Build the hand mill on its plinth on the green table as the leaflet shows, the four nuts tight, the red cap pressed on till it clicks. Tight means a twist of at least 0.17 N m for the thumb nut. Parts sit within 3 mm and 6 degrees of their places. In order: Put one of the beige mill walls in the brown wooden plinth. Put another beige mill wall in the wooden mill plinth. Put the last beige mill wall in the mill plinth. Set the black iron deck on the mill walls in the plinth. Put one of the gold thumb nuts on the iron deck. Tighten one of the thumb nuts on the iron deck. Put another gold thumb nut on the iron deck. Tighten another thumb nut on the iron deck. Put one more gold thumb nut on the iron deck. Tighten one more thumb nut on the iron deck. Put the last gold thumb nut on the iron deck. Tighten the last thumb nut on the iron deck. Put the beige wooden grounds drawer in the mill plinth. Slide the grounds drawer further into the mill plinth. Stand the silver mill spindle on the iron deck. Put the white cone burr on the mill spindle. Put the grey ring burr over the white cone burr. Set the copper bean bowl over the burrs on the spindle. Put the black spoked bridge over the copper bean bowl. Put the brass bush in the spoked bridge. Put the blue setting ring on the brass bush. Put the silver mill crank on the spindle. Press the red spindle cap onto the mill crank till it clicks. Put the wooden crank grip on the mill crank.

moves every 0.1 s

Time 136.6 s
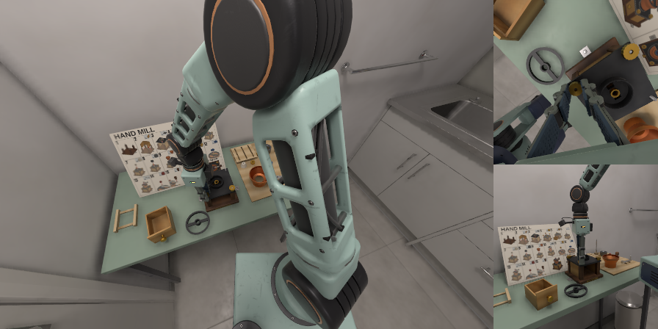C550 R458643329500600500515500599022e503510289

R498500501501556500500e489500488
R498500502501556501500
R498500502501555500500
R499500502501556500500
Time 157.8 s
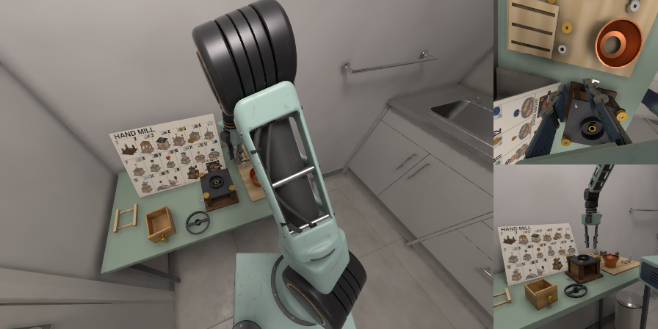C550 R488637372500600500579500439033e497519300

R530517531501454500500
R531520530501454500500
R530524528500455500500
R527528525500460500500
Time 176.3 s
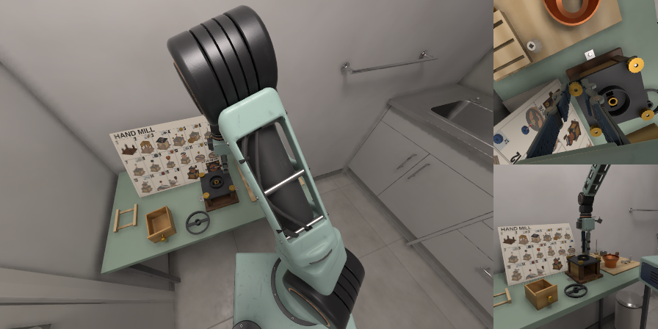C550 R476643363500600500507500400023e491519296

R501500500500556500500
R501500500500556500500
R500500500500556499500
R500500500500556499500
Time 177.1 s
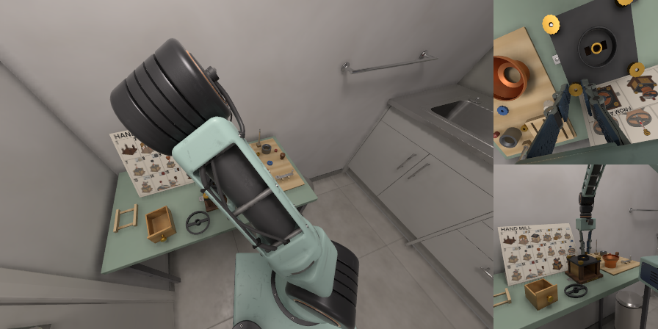C550 R476643363499600500402499479023e478525290

R500500500500506499500
hold
hold
R500499500500499500512
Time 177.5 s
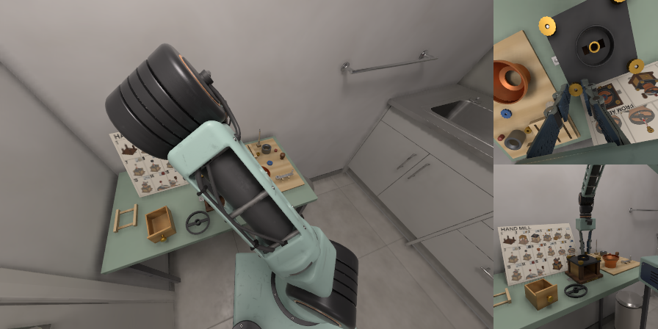C550 R475643363499600500402499481023e477526289

hold
hold
hold
R500501500500498500500
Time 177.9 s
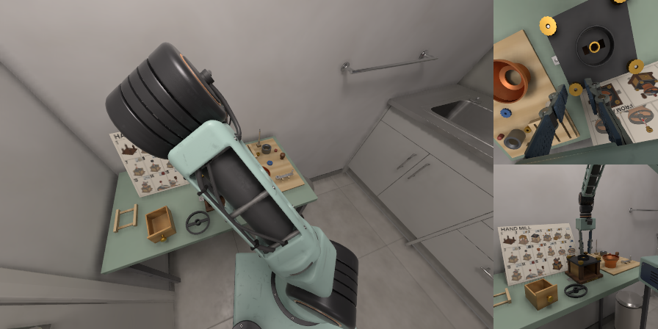C550 R475642363499600500402499480035e477526289

R500501500500488500500
R500500500500475500500
R501500500500461500500
R501500500500451500500
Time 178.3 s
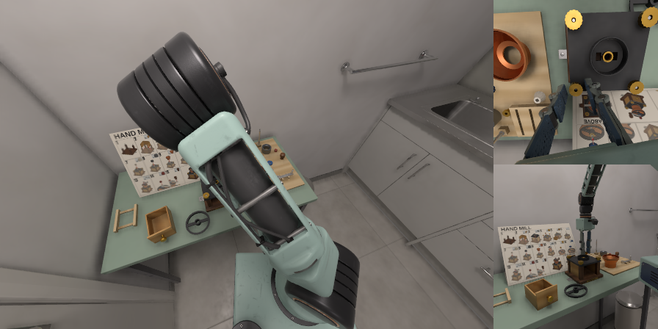C550 R476643363500600500421500439035e480524291

R501500500500446500500
R500500500500445500500
R500500500500444500500
R500499501500444500500
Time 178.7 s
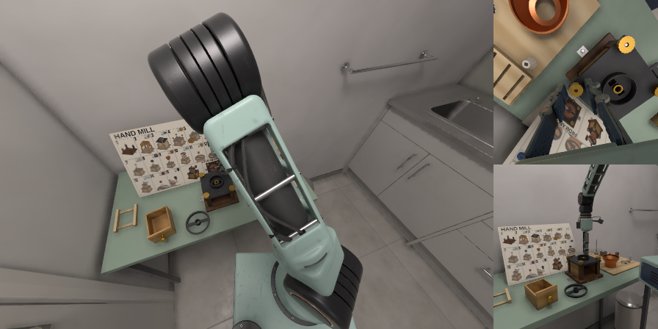C550 R476643363500600500481500402035e487521294

R500499501500445500500
R500500501500444500500
R500500500499445500500
R500500500499445500500
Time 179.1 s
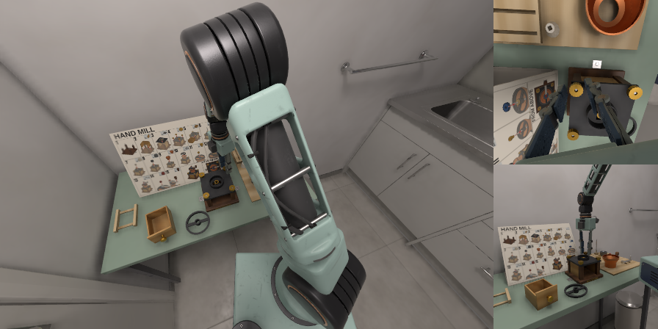C550 R476643363500600500568500426035e494519297

R500500500500445500500
R500500500500444500500e511498505
R499500500500444500500
R499500500499444500500
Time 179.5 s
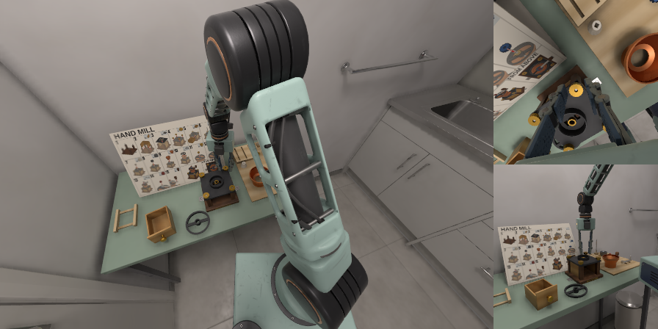C550 R475643363500600501600500502035e500518300

R500500500499444500500
R500500500500445500500
R499500500500445500500
R499500500500445500500
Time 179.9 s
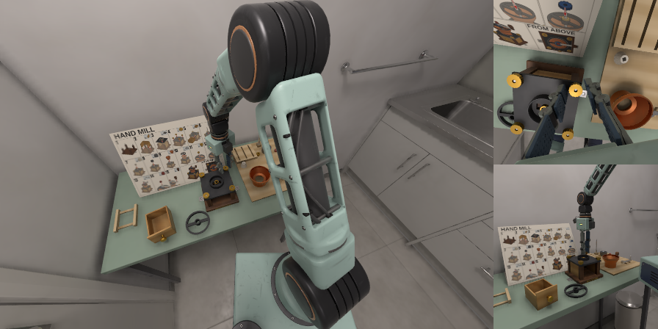C550 R475643363500600501566499575035e506517303

R500501500499444500500
R500501499499444500500
R500500499500445500500
R500500499500444500500
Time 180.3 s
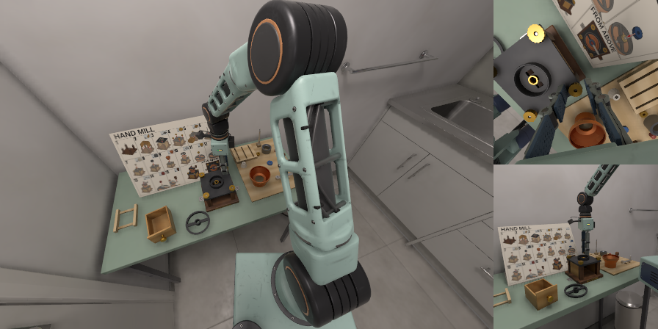C550 R475643363500600501488499599035e512518307

R500500500500445500500
R500500500500444500500
R500500499500445500500
R500500499499445500500e512503507
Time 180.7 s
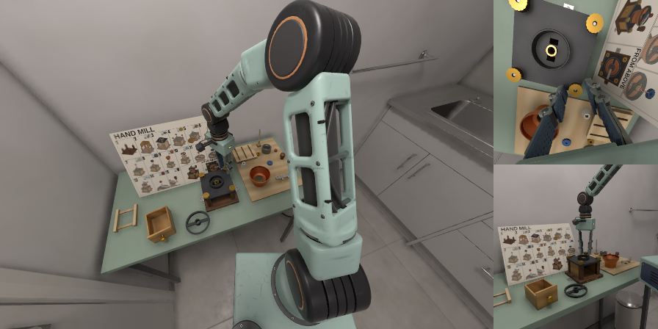C550 R475643363501600501419500558035e518519310

R501500500499444500500
R500500500500444500500
R501500500500445500500
R501500499500447500500
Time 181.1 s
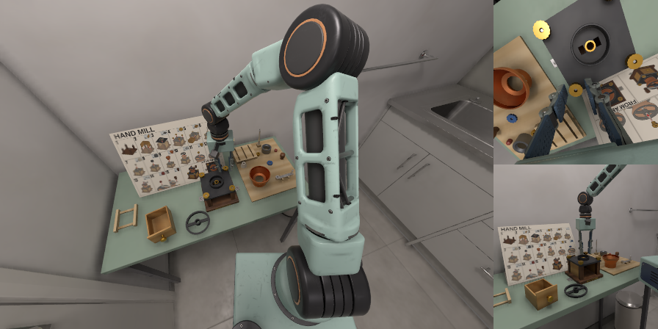C550 R476643362501600500401501489035e524521313

R500500500500455500500
R500500500500468500500
R500501500500483500500
R500500500500494500464
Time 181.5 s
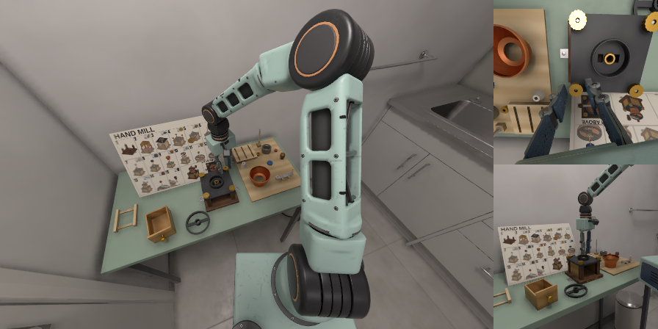C550 R476643362501600501419501442035e528523315

R500500500
hold
hold
R500500500
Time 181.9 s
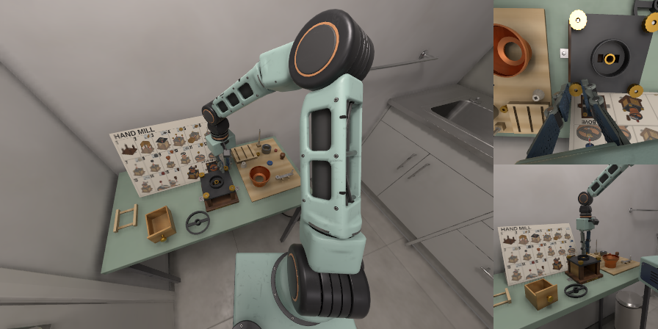C550 R476643362501600501419501442022e528523316

hold
R500500500500502500500
R500500500500512500500
R500500500500524500500
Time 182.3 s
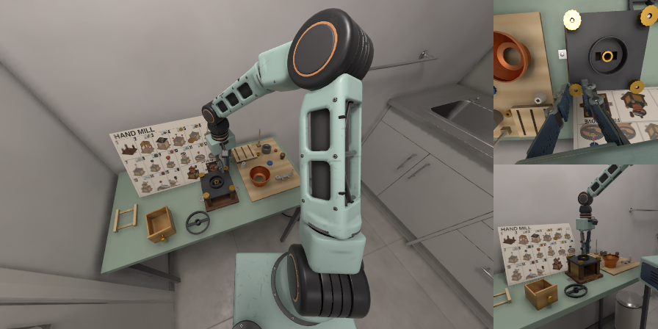C550 R476643362501600501412501453022e528522315

R500500500500538500500
R499500500500550500500
R499500500500555500500
R499500500500556500500
